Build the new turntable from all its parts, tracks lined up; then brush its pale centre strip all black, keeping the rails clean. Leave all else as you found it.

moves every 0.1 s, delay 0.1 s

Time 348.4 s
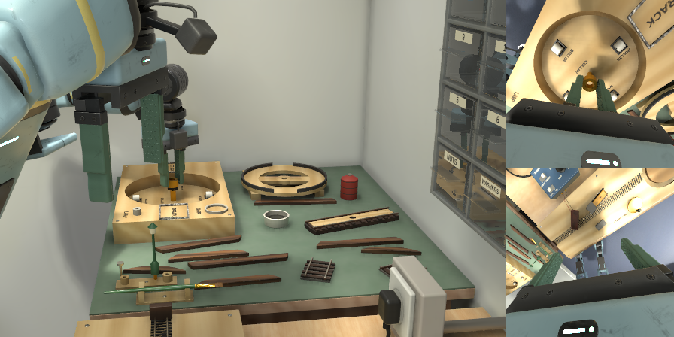C518 R471552402500600500477500403110e443532339 L457616577499600499580501561025e381567585

L501509499
L501508500
L500508500
L500510500
L500510500
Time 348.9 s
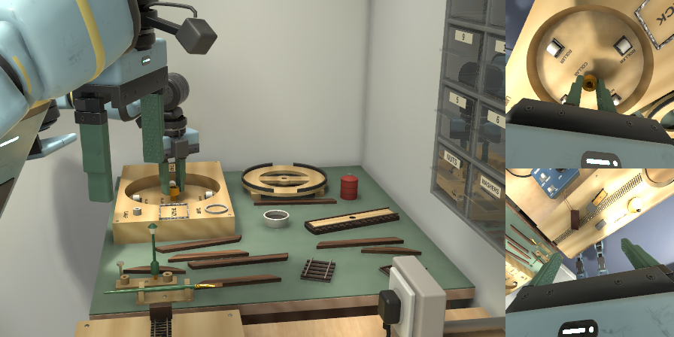C518 R471552402500600500477500403110e443532339 L457621577499600499579501561025e381567585

L500509500e499505499
L500506500e499505499
hold
hold
L500500500500500500510
L500500500500500500506
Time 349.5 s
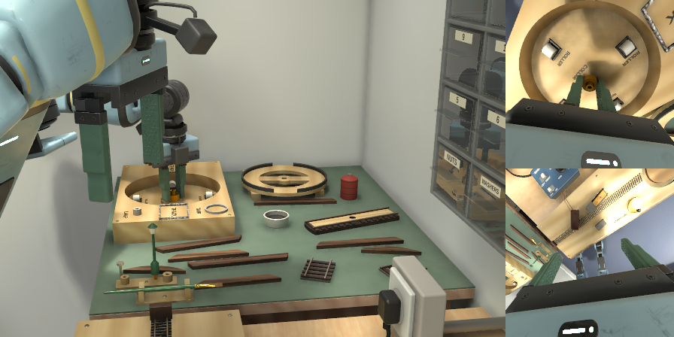C518 R471552402500600500477500403110e443531339 L457624577499600499579501561025e381569584

hold
hold
hold
hold
hold
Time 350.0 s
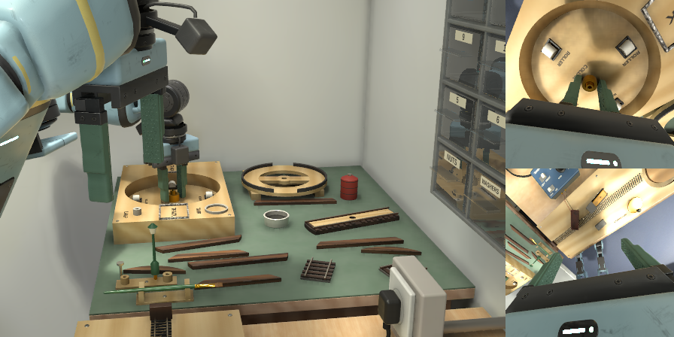C518 R471552402500600500477500403110e443531339 L457624577499600499579501561031e381569584

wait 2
L500492500
L502483501500499500500
L511479505500495500500
L521480510500489500505
L531485515500485500500e532499508
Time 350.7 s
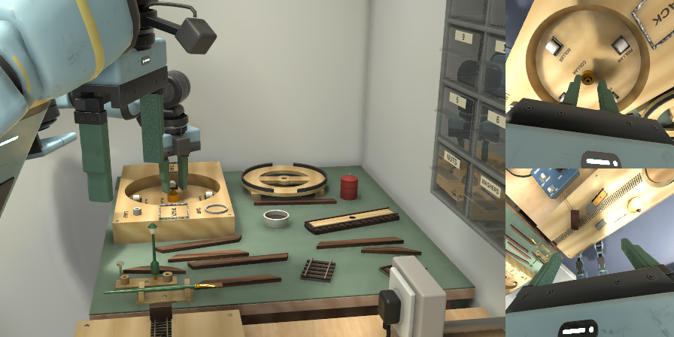C518 R471552402500600500477500403110e443531339 L459618578499600499577501564031e383567585

L538490518500483500504
L542496520500482500500
L544499521500482500504
L544501521500482500500
L544502521500482499504
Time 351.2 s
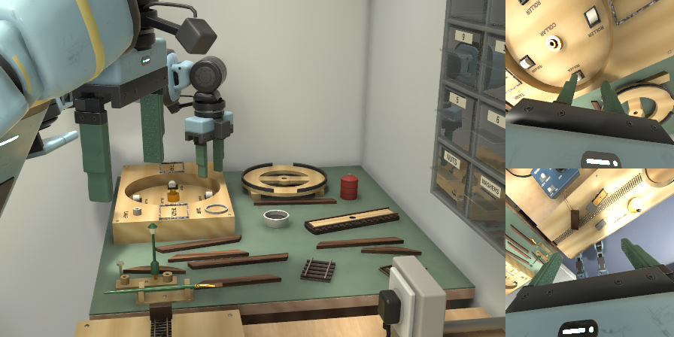C518 R471552402500600500477500403110e443531339 L482614589499600499551502586044e408562590

L545502521501482499500
L545502521501482500504
L545503521500482500500
L544504521500482499500
L538504519501485499500
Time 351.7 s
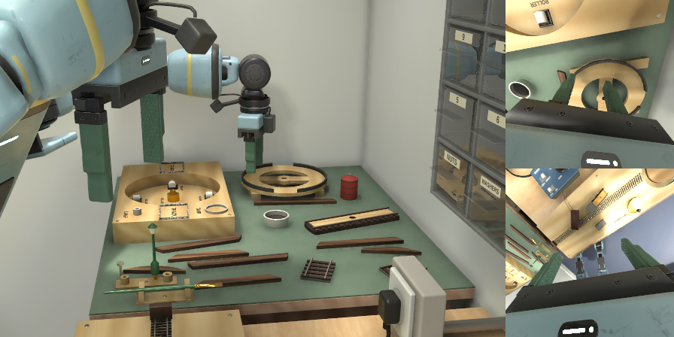C518 R471552402500600500477500403110e443531339 L503615599499600498522502597052e428557588

L529505515501489500500
L519505510501492500500
L511504506501495499500
L505503503
L502502502500499500500
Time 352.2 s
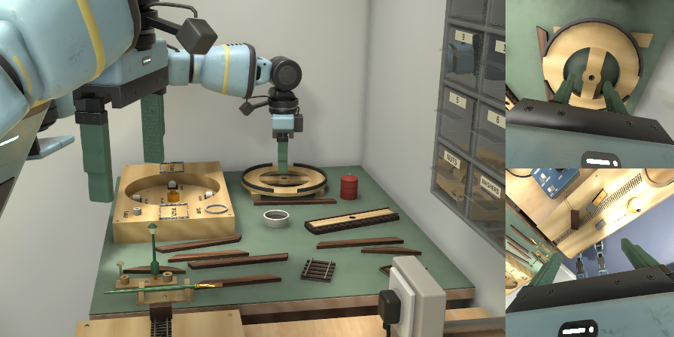C518 R471552402500600500477500403110e443531339 L518617606500600499502501600052e445554582

L501502501
L501501500
hold
hold
hold
L500510501
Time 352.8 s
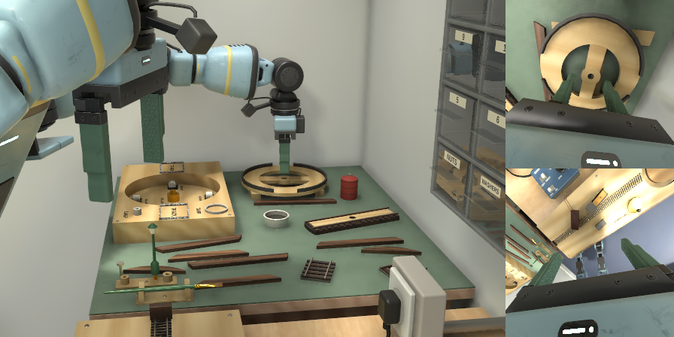C518 R471552402500600500477500403110e443531339 L518617607500600499501501600052e446554581

L500519502501500500500
L500520501
L500516500
L500509500
hold
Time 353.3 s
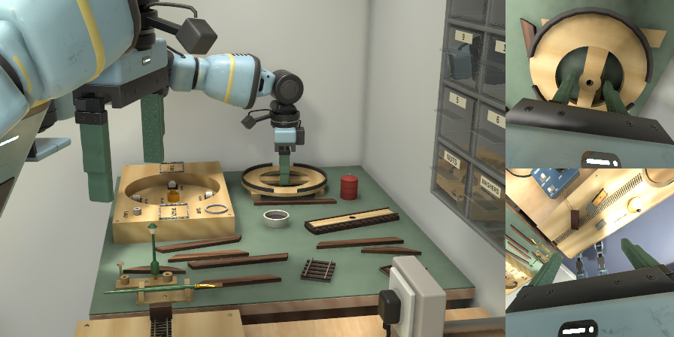C518 R471552402500600500477500403110e443531339 L518625607500600500501500600052e447555581

hold
L501500500500500500479
hold
L500500500
hold
L500499500
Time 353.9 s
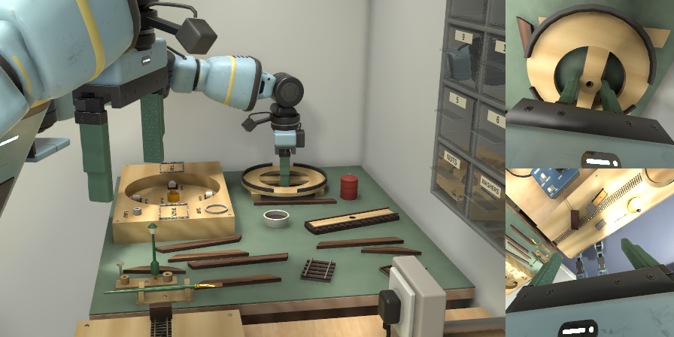C518 R471552402500600500477500403110e443531339 L518626607500600500501500600039e448555580

L500496500
L500493500
L500492500
L500492500
L500494500
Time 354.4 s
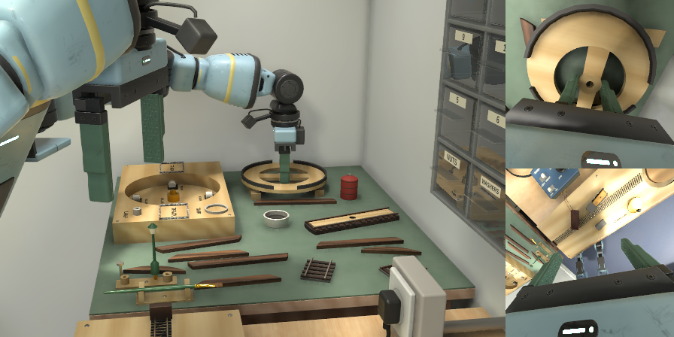C518 R471552402500600500477500403110e443531339 L518624607500600500501500600039e447555581

hold
hold
hold
L493493497
L485487493500499500500
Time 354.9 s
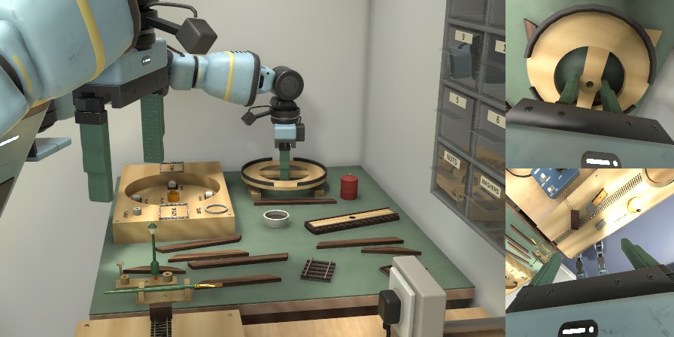C518 R472552402500600500477500403110e443531339 L517621607499600500502500600039e445555582

L473483487500497500500
L462483482500497500500
L456487479499497500500e449513514
L454491478499497501500e451517510
L453494478499497501500e453518506
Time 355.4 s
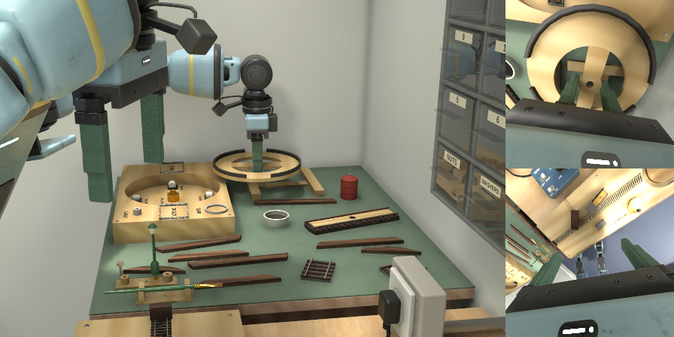C518 R471552402500600500477500403110e444532339 L500614598500600500497500600039e426557588

L454494478499497500500
L453495477499497501500
L453496478500497501500
L454496478500497501500
L455498478499497501500
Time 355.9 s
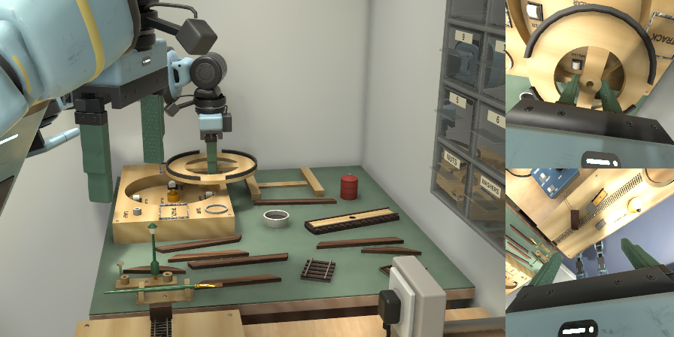C518 R471552402500600500477500403110e443531338 L475611586500600501491499600039e401565589

L460503481e462499493
L467508484499498501500
L478509489
L489508494500499500500
L494506498
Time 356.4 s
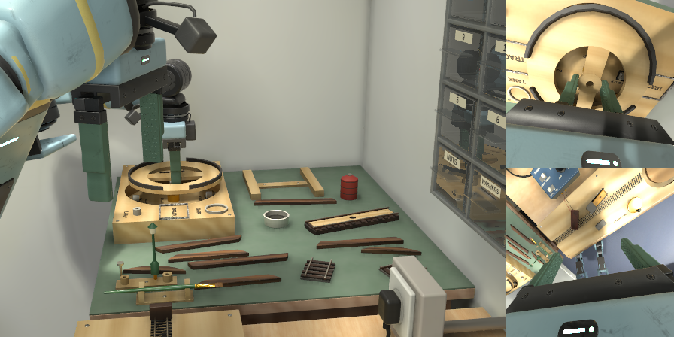C518 R471552402500600500477500403110e443531339 L458614577499600500487500599039e382566585

L497503499
L499502500
hold
L500500500
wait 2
L500506499
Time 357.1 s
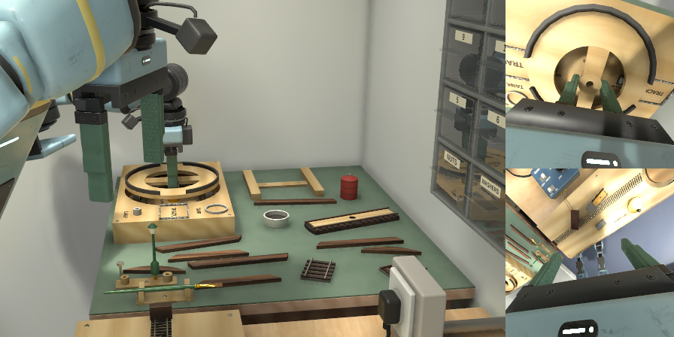C518 R471552402500600500477500403110e443532339 L457616577499600500487500599039e381566585

L500511498
L500510499
L500507500
L500506500e500505499
L500506500e500505499
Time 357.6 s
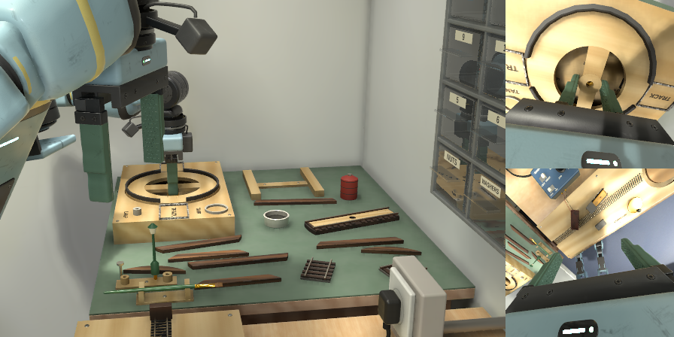C518 R471552402500600500477500403110e443532339 L457620577499600500487500599039e381566585

L500504500e500500500
Le501500500
L500500500
hold
hold
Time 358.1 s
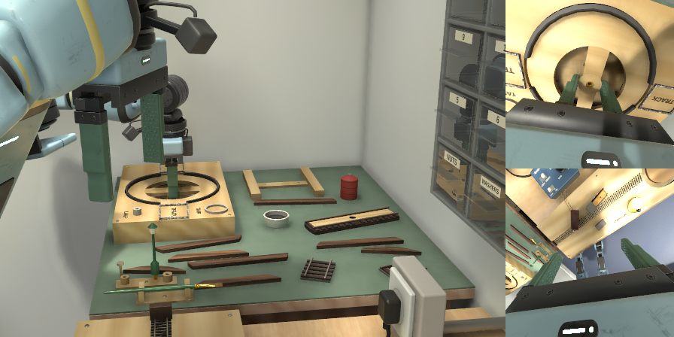C518 R471552402500600500477500403110e443531339 L457622577500600500487500599039e381567585

hold
hold
hold
L500500500500500500511
hold
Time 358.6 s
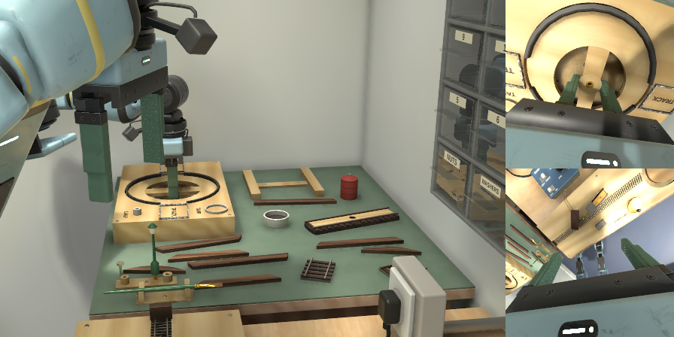C518 R471552402500600500477500403110e443531339 L457622577500600500487500599039e381567585

hold
hold
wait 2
L500495500
L502489499
L511485493500501500500
